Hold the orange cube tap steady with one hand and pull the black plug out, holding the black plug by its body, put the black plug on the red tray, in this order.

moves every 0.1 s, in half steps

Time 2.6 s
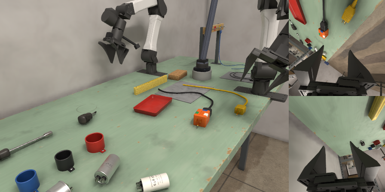C523 R461561503469586460575496434075 L581561400444581483574540447075

hold
R508498494498498501500 L497498497501500497500
R519496484497494503500 L488498492504500494500
R544490465494488507500 L471496482509500485500
R575482439490478513500 L449496471514500475500
R600474418488472518500 L426500461517500463500
R616470403485470521500 L408506460519500456500
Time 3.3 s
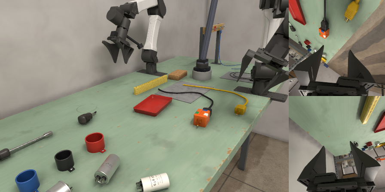C523 R469560497472585455581496442075 L575560397448585487575538446075

R624470395483472522500 L400518467516498448500
R624472391481474523500 L396530478514494445500
R622468387478476524500 L395540491510494440500
R622466381478478524500 L394548505505492439500
R616462377476478525500 L397550512502492441500
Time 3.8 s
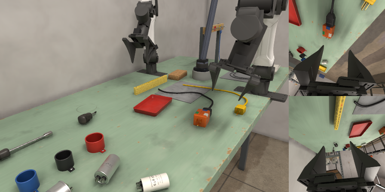C523 R493558482476579444593502464075 L555563392470595494580522444075

R610456377473480524500 L405552522496494443500
R593458390473484520500 L426546526495494450500
R570462413476490516500 L452538524494492459500
R543470437 L475526519
R521474457
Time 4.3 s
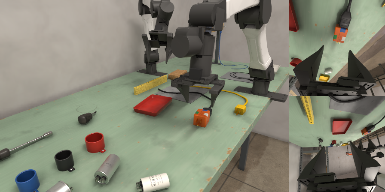C523 R510554467478572434597509477075 L539571395491599492582503443075

R507478469489504505500
L506504498498494490500
hold
L501506497500498494497
L504516500501498493500
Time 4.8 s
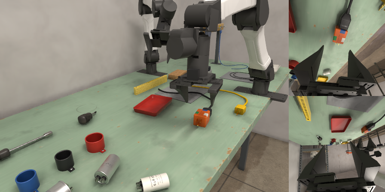C523 R511553466476570433597510476075 L540571396496600491584498445072

L511528506508498493500
L518548512516500487500
L525570520525502483500
L530594525534502477500
L532610526538504476500
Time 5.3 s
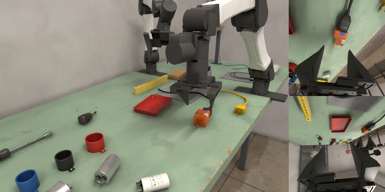C523 R511553466476570433596511476075 L540574396499600495584498445072

L531604522535504479500
R502486484 L525588518
L516562513
L508540510511502495500
hold
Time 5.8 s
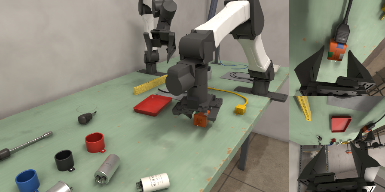C523 R511553466476570433596511476075 L544587399508599508583498444072

hold
L503522501506502500488
L496528500508504503500
L490534497507506508460
L490534497507506508460
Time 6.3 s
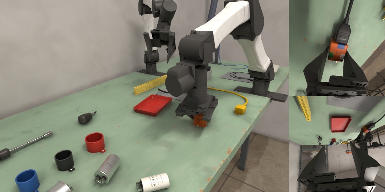C523 R511553466476570433596511476075 L543587399507599509582499443040

L492532497507504506460
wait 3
L495528498
L496510500
R503486481 L498482501504500505500
R512484471493496503500 L507440506507496508500
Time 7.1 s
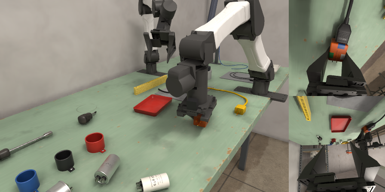C523 R511553466476570433596511476075 L543587399506599510582501442040

R523480456490488506500 L515394511509488511500
R547474429487472512500 L527354519513472521500
R572466401483458518500 L540322529516458528500
R597462378479444524500 L549316536520440537500
R617458364476434527500 L557334544524426544500
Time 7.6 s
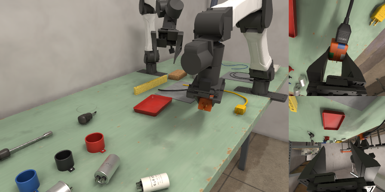C523 R519551457481567428598516489075 L547569399492599513588513455040

R633458359473430530500 L559378549533418545500
R642458362472428531500 L553426550542416545500
R651460367471428534500 L535458538543414547500
R656464375469428534500 L516470519540414551500
R655466387468432533500 L502472504533416554500
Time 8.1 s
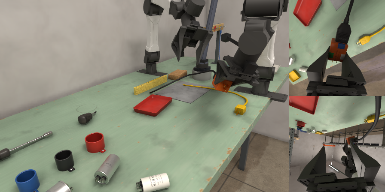C523 R541548437499557418592532521075 L559560406467592522594534501040

R644470402469438530500 L493470492526422554500
R619474421471448525500 L484468487520436548500
R592474439475460519500 L479468487515452541500
R562476455 L478470488509468533500
hold
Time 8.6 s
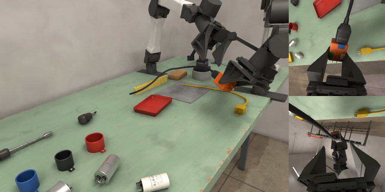C523 R557546428513549414580546538075 L560559404446582516582548532040

L481474497503488518500
hold
hold
L491478504
hold
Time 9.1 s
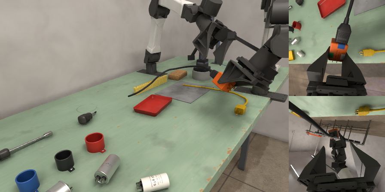C523 R558545427514547413579548539075 L559558404443581515580549535040

hold
hold
hold
hold
hold
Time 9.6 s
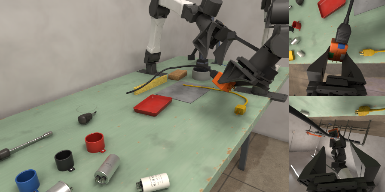C523 R558545427514547413579548539075 L559558404443581515580549535040

hold
hold
hold
hold
hold
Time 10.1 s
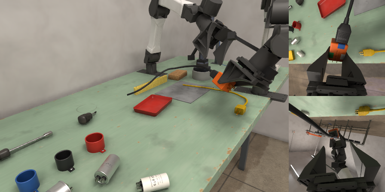C523 R558545427514547413579548539075 L559558404443581515580549535040

hold
hold
hold
R510500477496494500489
R505508465494494500500
R497520445493492503500
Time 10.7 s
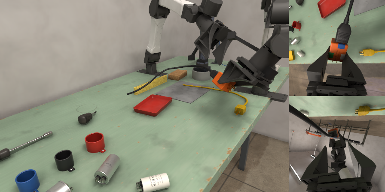C523 R558545426515547413578548539064 L559558404443581515580549535040

R492532428492490506500
R487542415490490506500
R485544411490488506500
R493536421489490505500
R502524436
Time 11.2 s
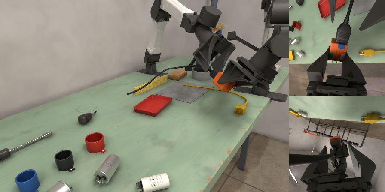C523 R554554416515547413575552541064 L559558404443581515580549535040

R511508452
R512494465
hold
hold
R504494477497496499488
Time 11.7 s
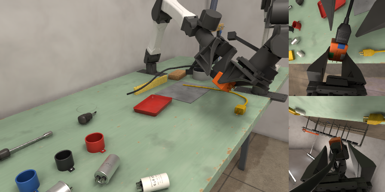C523 R555555413517545412574553541064 L559558404443581515580549535040

R500504478503498501460
R498508479503498503460
R497512482506498504461
R500514489
R501514491505498502500
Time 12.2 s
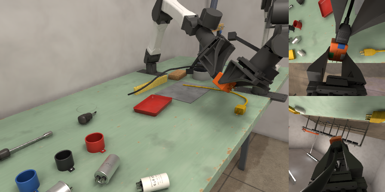C523 R555554411517545412574553542029 L559558403443581514579550535040

hold
hold
hold
hold
hold
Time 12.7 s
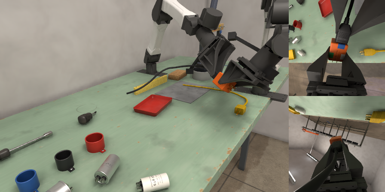C523 R555554411517545412574553542029 L559558403443581514579550535040

hold
hold
R482526514515504509500 L506494441473488502500
R463536537525508518500 L522508370443478493500
R442544565537514526500 L540508298416466485500
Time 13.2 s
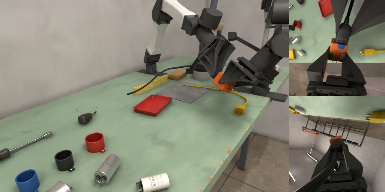C523 R555554411517545412573553542029 L559558402443581513579550535040

R422550590547518535500 L561504227389454476500
R401554618557524544500 L580494178369442471500
R382558645567528553500 L594488144357436468500
R373556660571530557500 L590490154360438469500
R373550664 L577492192376444473500
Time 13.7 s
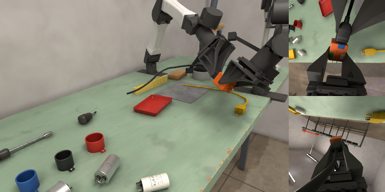C523 R554554412516547413573554543029 L560559401444582511579550535040

R413518631541516531500 L547488288414462485500
R457482595510502504500 L520482390455478497500
R468472586502498499500 L502476462483490505500
R485470558493496494500 L483464537512504514500
L460462618542520519500
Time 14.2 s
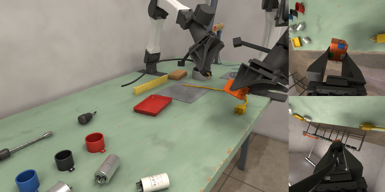C523 R549553424513553416572553545029 L562559391444583497578553533040

L463468621
L480472588
hold
hold
hold
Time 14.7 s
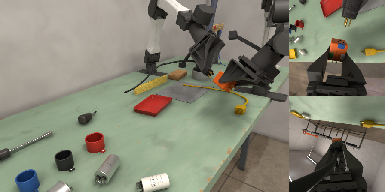C523 R550552423516549414572553544029 L559557402441580513578551535040

hold
L496484517
hold
hold
hold
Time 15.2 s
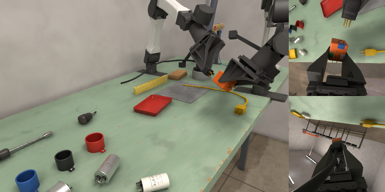C523 R550552423516549414572553544029 L559557402441580513578552535040

hold
hold
hold
hold
hold
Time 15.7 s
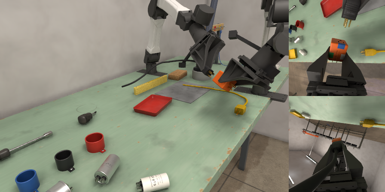C523 R550552423516549414572553544029 L559557402441580513578552535040

hold
hold
hold
hold
hold
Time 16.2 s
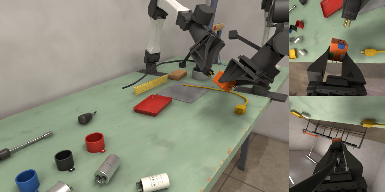C523 R550552423516549414572553544029 L559557402441580513578552535040

hold
R491480504495502493500 L490486513501506502500
R472482511498508490500 L480488510499514498500
R436484522501518482500 L468492507494530490500
R398486535503530475500 L452498498487546479500
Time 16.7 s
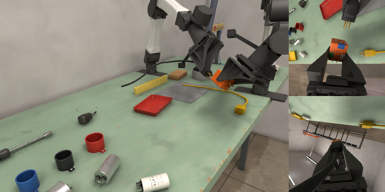C523 R547554424515550415574551543029 L557556404443580516580551532040

R360490544506542467500 L441516487479562470500
R337498551508552462500 L441536483475574460500
R333512557512560456500 L451558490472580453500
R340532563517564452500 L465574493472584449500
R353554564522568448500 L479588496471586445500
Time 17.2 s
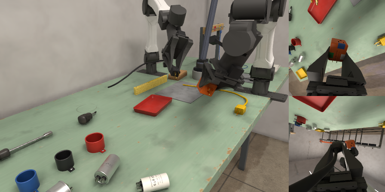C523 R520555430499553415592535520029 L544561400464591521592538493040

R371574564525572444500 L491600495471588445500
R398592557525572444500 L501612493469588446500
R426604547524568447500 L508622493470584447500
R456604535519552456500 L514616492476568458500
R477606522513536469500 L513604490
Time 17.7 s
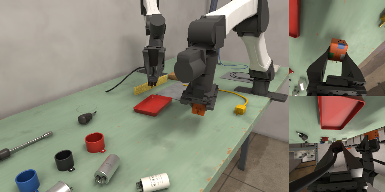C523 R503566437485564424599510489029 L541579401497599517586511451040

R492614516 L511590485
R497610510 L506580482
R500594500 L505576487494510496500
R499574492 L505574491
R498554486 L504562494
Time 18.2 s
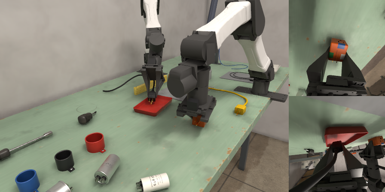C523 R503584441484570430598506483029 L542587399502599512582505443040

R498540484
R498526486
hold
R497524499
hold
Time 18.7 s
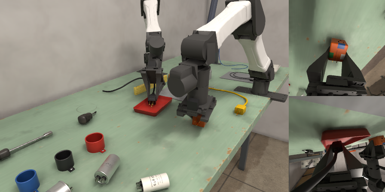C523 R503585438484567427598504483029 L542587399502599512582505443040

R498522505504502498517 L503548497500504496526
R498516505 L505542496
R498510505 L505536496
R498508505 L505520496
R498504505 L503512497
R499484507 L505494496
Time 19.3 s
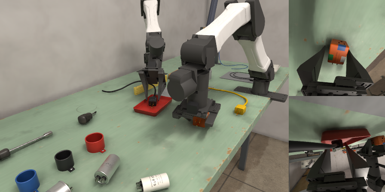C523 R503585438484566427598504483046 L542590399503599512582505443066

R498456512 L507468497
R498412522 L516430502499504498500
R498366533499502498529 L525392507496504500509
R499330550 L535372518488506507500
R500326569 L546358527479510517500
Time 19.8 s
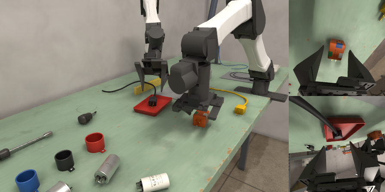C523 R502573442484567427598504483075 L544582400503599512581504442075

R499364582 L553362534471512525500
R500418589 L562388541471514525500
R499468576 L556428536474512521500
L540466525480510515500
L522488511485508511500
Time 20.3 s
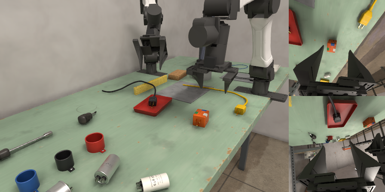C523 R502557451484564425598503482075 L554564407492600499578506438075

hold
hold
L496496495
hold
R500506515
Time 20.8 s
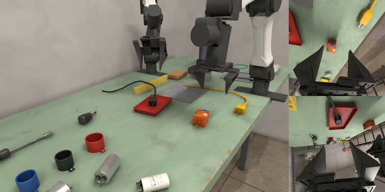C523 R502558452484566427598504482075 L554565407490599497578506437075

hold
hold
hold
hold
hold
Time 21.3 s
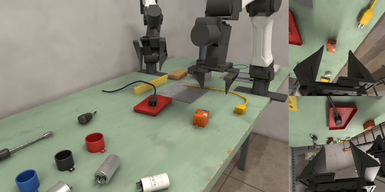C523 R502558452484566427598504482075 L554565407490599497577506437075

hold
hold
hold
hold
hold
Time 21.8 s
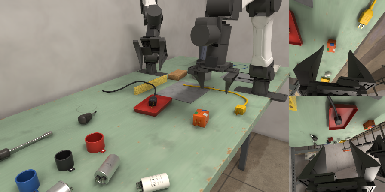C523 R502558452484566427598504482075 L554565407490599497577506437075

done
